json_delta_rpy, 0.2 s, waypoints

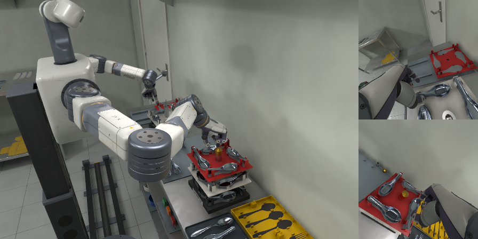R 489 -305 289, 1 0 -100, 100 0 1, 14, tips 15 26 124, 15 67 126, 6 44 74, -10 40 67, -21 39 59. L 513 443 195, 24 -1 -97, 14 -99 4, 22, tips 15 -21 125, 15 -73 126, 7 -43 74, -10 -40 67, -21 -39 59. Base. Camera 41 -1023 847, 35 81 -46, 90 -42 -5

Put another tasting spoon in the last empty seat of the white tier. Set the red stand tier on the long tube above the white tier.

{"right": {"position": {"x": 0.6, "y": 2.9, "z": 0.4}, "rotation": {"roll": -0.2, "pitch": 0.0, "yaw": 0.0}, "thumb": {"thumb_x": -0.7, "thumb_y": 0.2, "thumb_z": 0.0}, "index": {"index_x": -0.2, "index_y": -0.4, "index_z": -0.1}, "middle": {"middle_x": -0.2, "middle_y": 0.2, "middle_z": 0.0}, "ring": {"ring_x": -0.8, "ring_y": 0.6, "ring_z": -0.9}, "little": {"little_x": 0.2, "little_y": -0.1, "little_z": -0.6}}, "left": {"position": {"x": 0.6, "y": 2.5, "z": -1.7}, "rotation": {"roll": -0.2, "pitch": 0.0, "yaw": 0.0}, "thumb": {"thumb_x": -0.7, "thumb_y": -0.5, "thumb_z": 0.0}, "index": {"index_x": -0.5, "index_y": 0.3, "index_z": -0.5}, "middle": {"middle_x": 0.0, "middle_y": -0.1, "middle_z": 0.2}, "ring": {"ring_x": -0.1, "ring_y": 0.1, "ring_z": 0.2}, "little": {"little_x": 0.2, "little_y": 0.0, "little_z": 0.1}}, "base": {"forward": 2.0, "left": 21.0, "turn_left": 0.0}}
